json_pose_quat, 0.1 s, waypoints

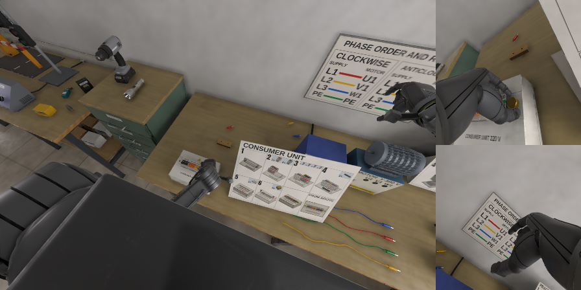R 584 -275 1242, 46 0 -89, 89 0 46, 42, tips 13 2 104, 13 77 105, 5 37 63, -8 34 56, -18 33 50. L 373 157 858, 0 0 -100, -90 -44 0, 16, tips 12 -19 104, 13 -59 105, 5 -36 62, -8 -33 55, -18 -33 50. Base. Head 22 58. Camera 116 24 1552, 49 20 -85, 38 -93 0
{"right": {"position": [0.584, -0.275, 1.242], "rotation": [0.168, 0.686, 0.687, 0.171], "gripper": 0.042, "thumb": [0.013, 0.002, 0.104], "index": [0.013, 0.077, 0.105], "middle": [0.005, 0.037, 0.063], "ring": [-0.008, 0.034, 0.056], "little": [-0.018, 0.033, 0.050]}, "left": {"position": [0.373, 0.157, 0.858], "rotation": [0.001, -0.848, 0.530, -0.001], "gripper": 0.016, "thumb": [0.012, -0.019, 0.104], "index": [0.013, -0.059, 0.105], "middle": [0.005, -0.036, 0.062], "ring": [-0.008, -0.033, 0.055], "little": [-0.018, -0.033, 0.050]}, "base": [0.000, 0.000, 0.000], "head": [0.386, 1.011]}

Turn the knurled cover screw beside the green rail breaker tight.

{"right": {"position": [0.583, -0.275, 1.243], "thumb": [0.013, 0.003, 0.105], "little": [-0.018, 0.033, 0.051]}, "left": {"position": [0.372, 0.155, 0.858], "rotation": [0.003, -0.847, 0.532, 0.000], "gripper": 0.009, "thumb": [0.012, -0.024, 0.104], "index": [0.013, -0.054, 0.105], "middle": [0.005, -0.037, 0.061], "little": [-0.018, -0.033, 0.049]}, "head": [0.383, 1.011]}
